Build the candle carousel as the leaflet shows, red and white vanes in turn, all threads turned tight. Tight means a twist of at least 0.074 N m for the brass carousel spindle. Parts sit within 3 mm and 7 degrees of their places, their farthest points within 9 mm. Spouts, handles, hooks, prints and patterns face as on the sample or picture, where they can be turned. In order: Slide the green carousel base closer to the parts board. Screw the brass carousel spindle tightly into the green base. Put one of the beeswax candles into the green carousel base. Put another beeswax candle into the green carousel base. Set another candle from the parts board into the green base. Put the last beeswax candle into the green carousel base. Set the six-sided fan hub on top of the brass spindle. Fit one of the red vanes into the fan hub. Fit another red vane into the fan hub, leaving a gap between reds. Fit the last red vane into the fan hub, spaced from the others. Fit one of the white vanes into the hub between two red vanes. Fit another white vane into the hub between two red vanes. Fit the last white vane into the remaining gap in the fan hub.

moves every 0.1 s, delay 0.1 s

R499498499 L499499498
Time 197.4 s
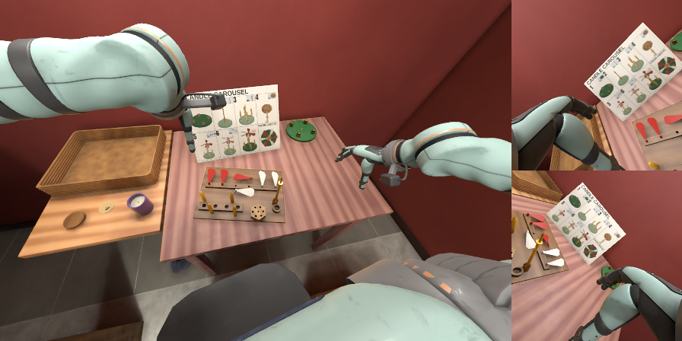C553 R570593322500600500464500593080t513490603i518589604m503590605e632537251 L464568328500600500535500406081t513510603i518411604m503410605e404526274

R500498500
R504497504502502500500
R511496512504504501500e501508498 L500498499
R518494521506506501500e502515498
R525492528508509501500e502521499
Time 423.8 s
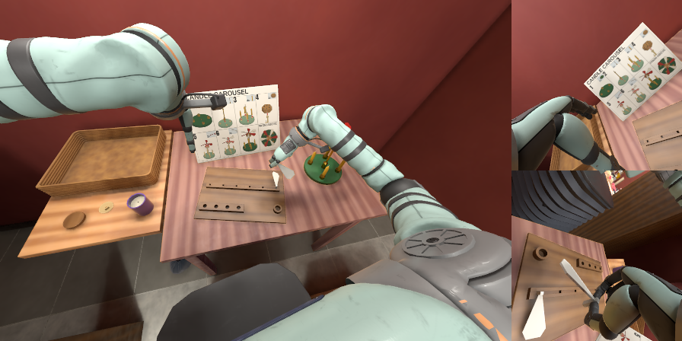C553 R525614347483595527417502444000t515531590i516545592m505538553e599590301 L464568327500600500535500406081t513510603i518411604m503410605e404526274

R525485508499518500500
R525486507498518500500
R525487507498517500500e515493490
R525487508499517500500e513493490
R526487508499518500500e513491490
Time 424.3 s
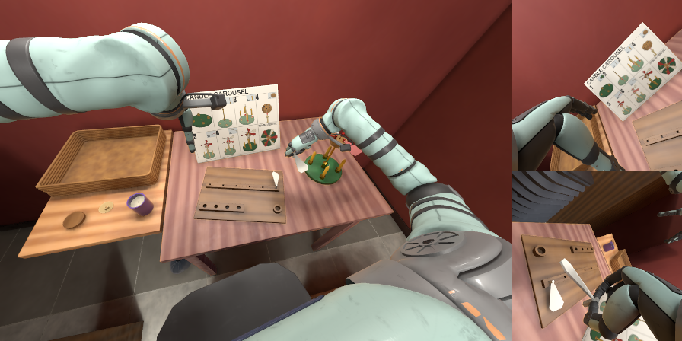C553 R540608353492595529403500474000t515531590i516545592m505538553e609585294 L464568327500600500535500406081t513510603i518411604m503410605e404526274

R526486508499518500500e513490490
R526487508499518500500e512491491
R526488508499518500500
R526489508498518500500
R526489508498518500500
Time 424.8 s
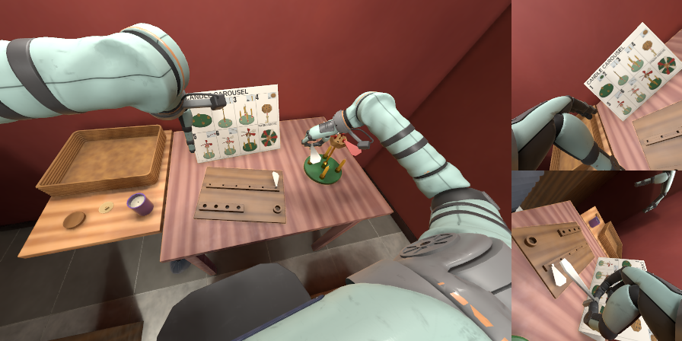C553 R555602358501596527400499509000t515531590i516545592m505538553e616579289 L464568327500600500535500406081t513510603i518411604m503410605e404526274

R526489508499517500500
R527490508499517500500
R528491509499518501500
R528492509500518501500e505497493
R527495509500518501500
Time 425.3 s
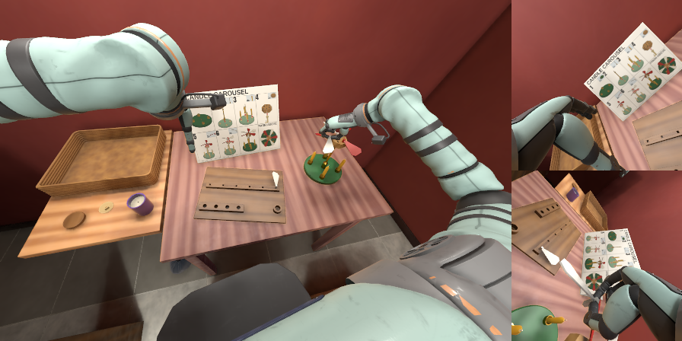C553 R570597363508597523409498541000t515531590i516545592m505538553e621575284 L464568327500600500535500406081t513510603i518411604m503410605e404526274

R526499508499518501500
R520503506499516500500
R513507503500512500500
R506505501500507500500
hold
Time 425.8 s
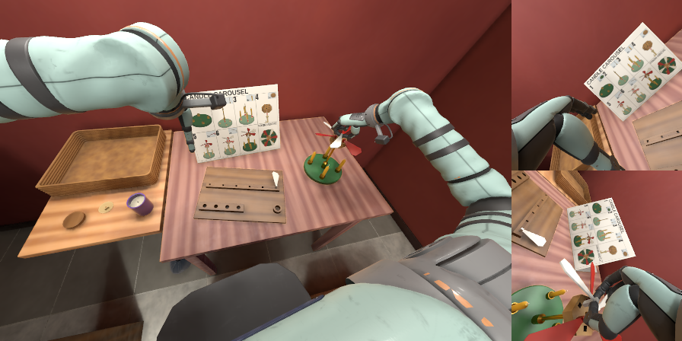C553 R580600367512598519422497563000t515531590i516545592m505538553e622575281 L464568327500600500535500406081t513510603i518411604m503410605e404526274

hold
R499498498
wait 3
R499498498
hold
R499498499
hold
hold
R499500500499501500500
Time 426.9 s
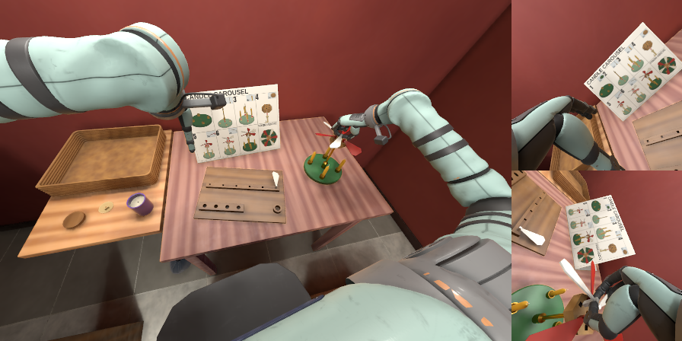C553 R580600366512597519422497563000t515531590i516545592m505538553e622575281 L464568327500600500535500406081t513510603i518411604m503410605e404526274

R499502501497502501500
R499502500497502501500
R499501499
R500501498
R500501498
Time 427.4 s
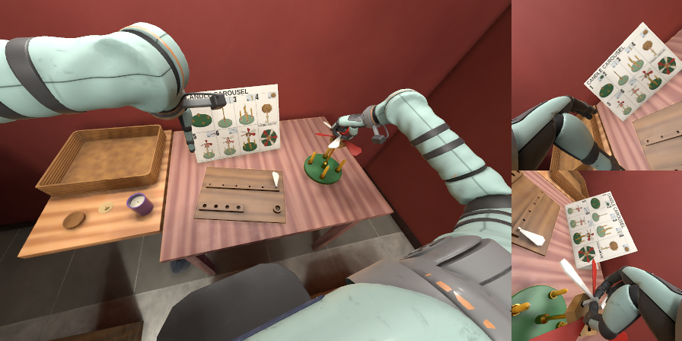C553 R579602367511598515424499565000t515531590i516545592m505538553e622574282 L464568327500600500535500406081t513510603i518411604m503410605e404526274

R500502498
R500503499
R499502499
hold
hold
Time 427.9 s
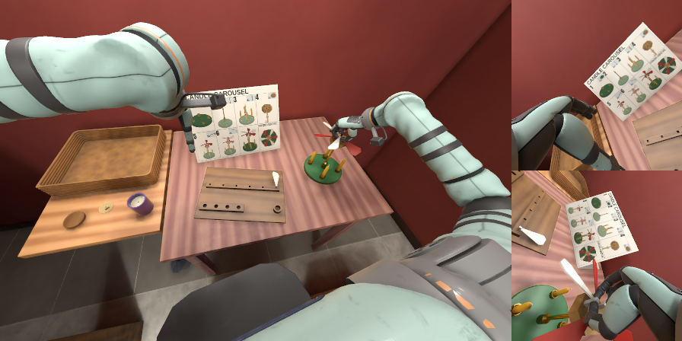C553 R579603367511598515424499565000t515531590i516545591m505538553e622575282 L464568327500600500535500406081t513510603i518411604m503410605e404526274

hold
R500498499
hold
Rt502505499i501493496
hold
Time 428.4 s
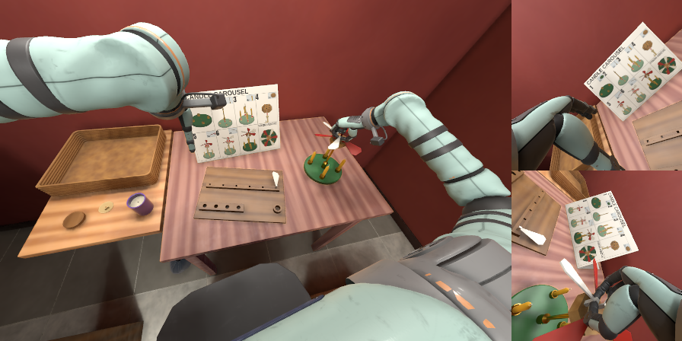C553 R579603367511598515424499565000t516531590i517545591m505538553e621575281 L464568327500600500535500406081t513510603i518411604m503410605e404526274

Rt501505499i500494497
Rt500502499i499497498
Rt500500499i500501500
Rt500499499i500502500
Rt500498500i500502500
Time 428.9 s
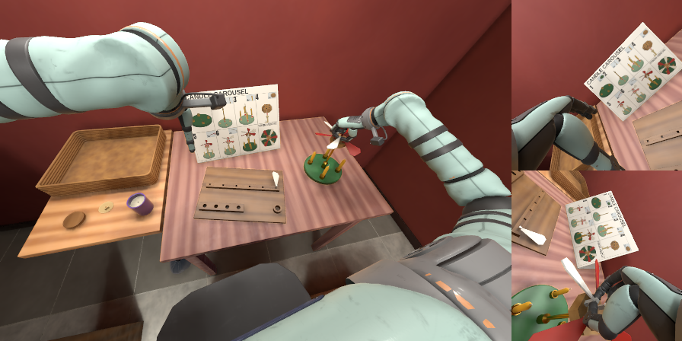C553 R579603367511598515424499565000t516530590i517546592m505538553e621575281 L464568327500600500535500406081t513510603i518411604m503410605e404526274

Rt500498500i500502500
Rt500497500i500503500
Ri500503500
hold
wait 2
R499493499497500502500
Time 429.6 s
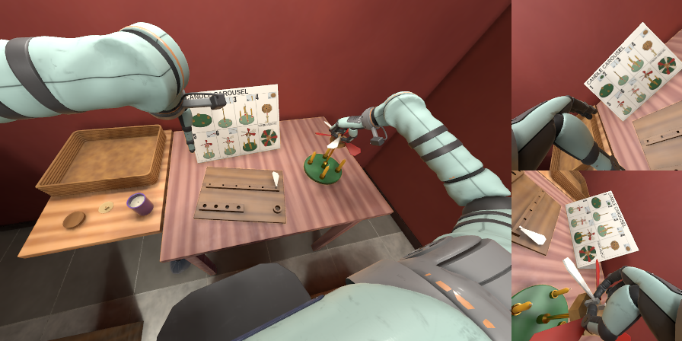C553 R579603367511598515424499565004t516527590i516550591m505538553e621575281 L464568327500600500535500406081t513510603i518411604m503410605e404526274

R498486499493500505500
R499487499491500507500t500501500i500502500m500499503
R499492499490500508500t499501500i499502500m500499506
R499496499493500505500m500499506
R500498498497500502500t499500501m500500505
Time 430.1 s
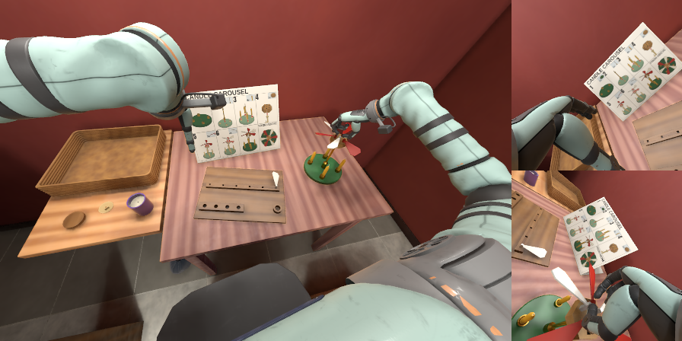C553 R579599367501600500424500565004t515527590i516552592m505537558e621570286 L464568327500600500535500406081t513510603i518411604m503410605e404526274

R500498498m500500504
Rt500501500i500499500
Rt500505500i500495500
hold
Ri500495500
Rt500503500i501495500
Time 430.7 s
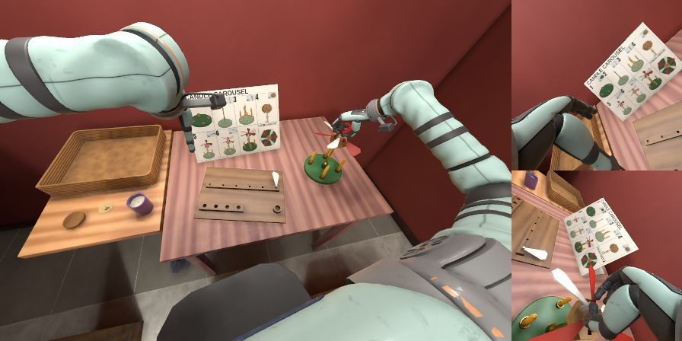C553 R579599367500600500424500565000t515531590i515548592m506536562e621570286 L464568327500600500535500406081t513510603i518411604m503410605e404526274

Rt500503500i501495500
Rt500503500
R500502498t500504500
R500506498t500501499i500498499
R500508499t500502498i500496498m500500498
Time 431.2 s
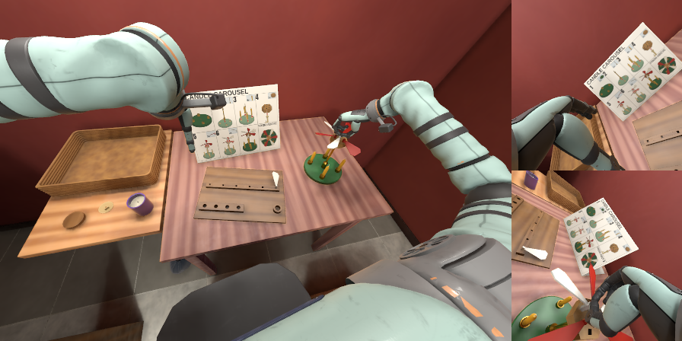C553 R579600366500600500424500565000t514534591i516544592m506536562e621571286 L464568327500600500535500406081t513510603i518411604m503410605e404526274

R501510499t501503497i501495497
R501512499t501506497i501494497m500500497
R500512499i501494497m500500497
R500513500
R500513501m500500497
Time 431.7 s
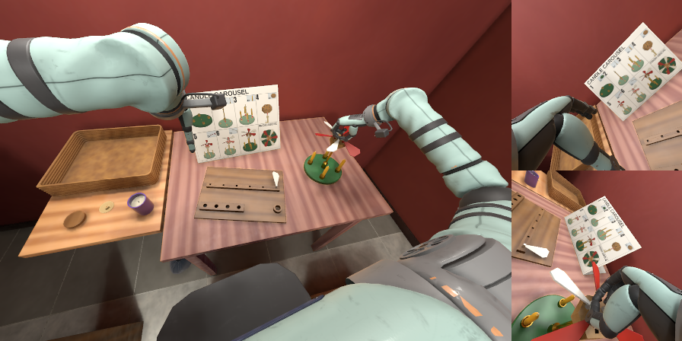C553 R579603368500600501424500565000t514534589i517542590m506537558e621573287 L464568328500600500535500406081t513510603i518411604m503410605e405526275

hold
R501513501m500500497
hold
Ri500495499m500500498
Rt501507499m500501498
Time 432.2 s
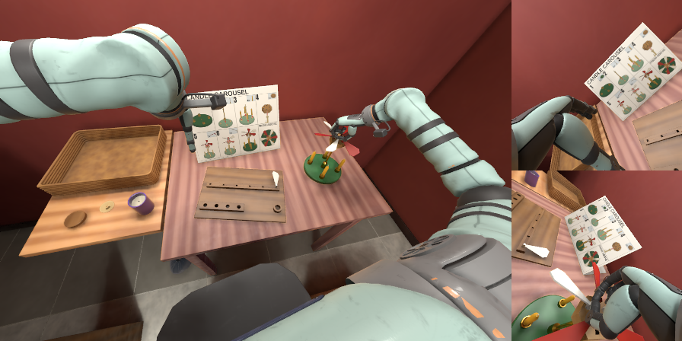C553 R579603368500600501424500565000t514533588i517542589m506537555e620573288 L464568328500600500535500406081t513510603i518411604m503410605e405526275

R502507500t501505500i500497500m500501500
R502500500t501499501i499504501m500500504
R495493497t500493502i498511502m500498505
R485487491t500491502i498512502m500499507
R471489483501496500500i499508501
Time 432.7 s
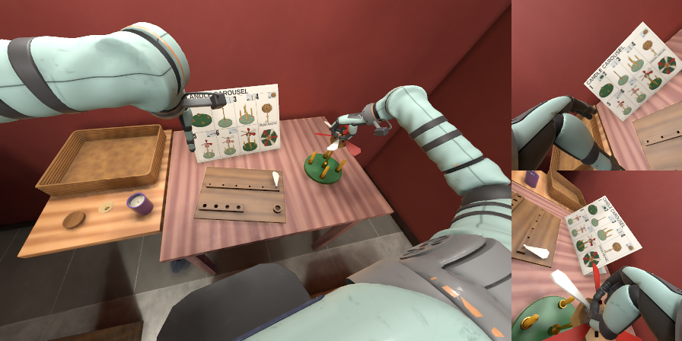C553 R574600364500600500423500564004t514527590i515552591m506536560e621570285 L464568327500600500535500406081t513510603i518411604m503410605e404526273

R457497476501491499500m500501503e496506503
R450506474502488499500t500499500
R450512475502487499500
R452517476501487499500
R453520476501487500500
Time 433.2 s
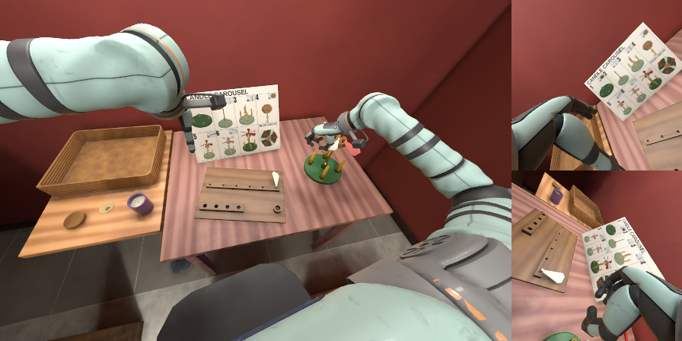C553 R551606353503600503412501548007t514525591i515554591m506537562e618576288 L464568327500600500535500406081t513510603i518411604m503410605e404526274

R455525477501487500500e482527509
R457530478501487499500e478532508
R462536480502487499500
R468541484502487500500
R477541488502487500500
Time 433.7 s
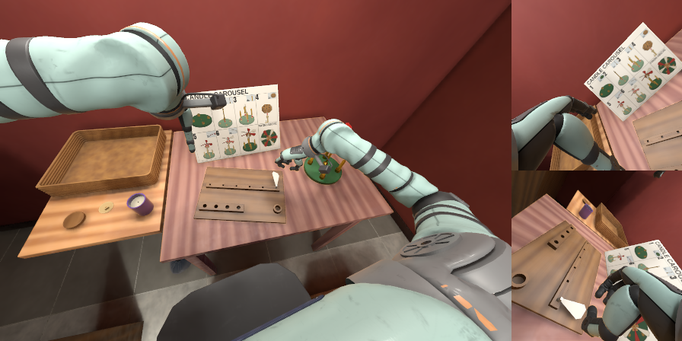C553 R530624342503600506403502525007t514525591i515554591m506537562e607591291 L464568327500600500535500406081t513510603i518411604m503410605e404526274

R486537493502487500500
R493530495502488500500
R497521497502488500500
R499511498501491499500
R500503499e495505500
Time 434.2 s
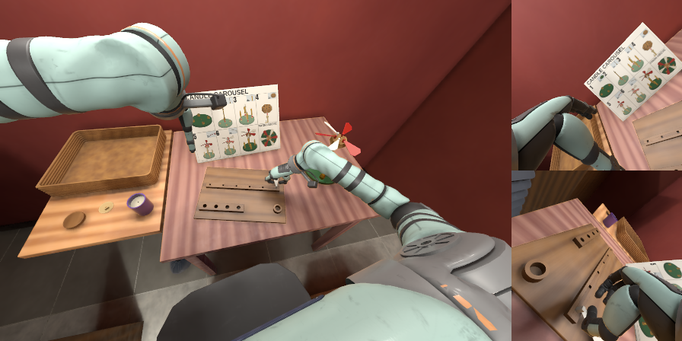C553 R526639341502600510400502503007t514525591i515554591m506537562e602598289 L464568327500600500535500406081t513510603i518411604m503410605e404526274

Re497504499
hold
hold
hold
R500504500
R501509501
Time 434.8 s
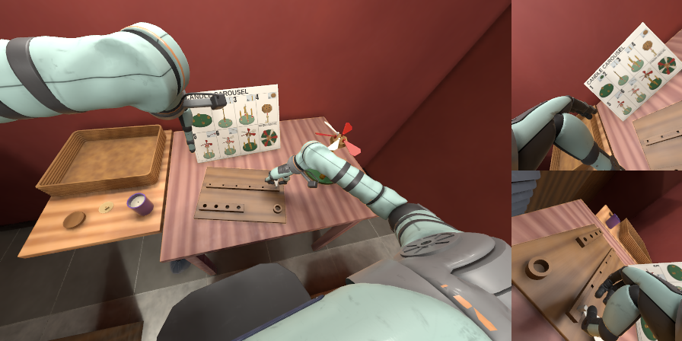C553 R526640341502600510400502503007t514525591i515554591m506537562e601600289 L464568327500600500535500406081t513510603i518411604m503410605e404526274

R501511501
R500510500
R500507499
R500505499
hold
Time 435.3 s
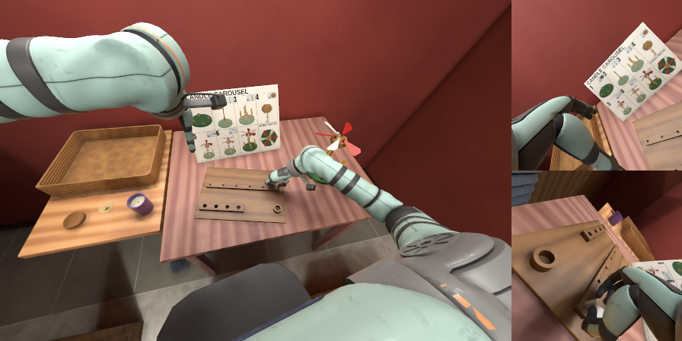C553 R526646341502600510400502503007t514525591i515554591m506537562e600602287 L464568327500600500535500406081t513510603i518411604m503410605e404526274

hold
Rt500503500i500497500
Rt500505500i500495500
hold
Ri500495500
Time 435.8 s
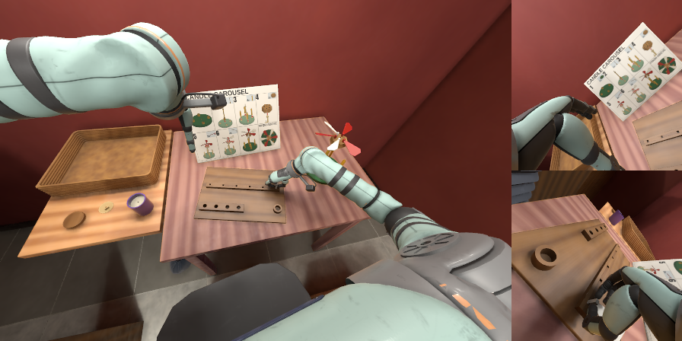C553 R526646341502600510400502503002t514529591i515550592m506537562e600602287 L464568327500600500535500406081t513510603i518411604m503410605e404526274

Rt500502500i500495500
Rt500502500i500495500
Rt500501500
Rt501501499i501498499
Rt501503497i501497497m500500498
